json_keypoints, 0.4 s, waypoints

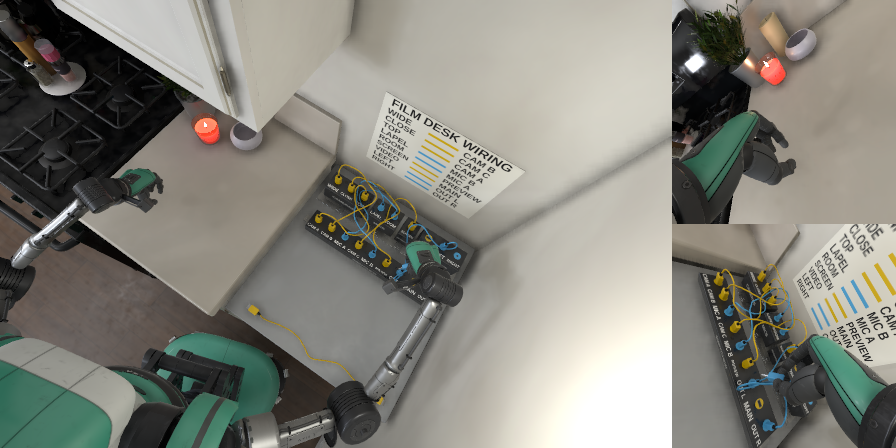R 554 -538 163, 2 -11 -99, 94 34 -2, 0, tips 17 36 124, 16 56 126, 6 45 63, -10 43 56, -22 42 51. L 559 203 102, -1 0 -100, -100 0 1, 9, tips 15 -30 124, 15 -65 125, 6 -43 74, -10 -40 66, -21 -39 60. Base. Camera 268 -336 1028, 36 2 -93, 27 -96 8
{"right": {"points": [551.4, -524.8, 282.5, 544.3, -541.1, 163.4, 563.2, -534.3, 163.1], "thumb": [16.6, 35.9, 123.7], "index": [16.4, 56.2, 125.7], "middle": [6.4, 44.8, 62.8], "ring": [-10.5, 42.9, 55.7], "little": [-22.0, 41.5, 50.5]}, "left": {"points": [560.4, 202.7, 222.3, 544.6, 203.0, 102.4, 574.1, 203.1, 102.2], "thumb": [15.2, -29.5, 124.0], "index": [15.4, -64.5, 125.2], "middle": [6.2, -43.4, 73.9], "ring": [-9.9, -40.1, 66.1], "little": [-21.4, -39.4, 59.8]}, "base": [0.0, 0.0, 0.000]}

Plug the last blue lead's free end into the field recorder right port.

{"right": {"points": [594.9, -576.3, 274.2, 599.9, -623.9, 163.7, 619.0, -617.9, 163.8], "thumb": [19.6, 65.6, 109.8], "index": [22.0, 25.3, 109.6], "middle": [6.4, 44.8, 62.7], "ring": [-10.7, 43.1, 55.6], "little": [-21.6, 41.5, 50.4]}, "left": {"points": [560.7, 203.0, 222.0, 544.8, 203.2, 102.1, 574.4, 203.3, 101.9], "thumb": [15.1, -29.6, 124.0], "index": [14.8, -64.7, 124.9], "middle": [6.5, -43.6, 73.6], "little": [-20.8, -39.5, 59.0]}}
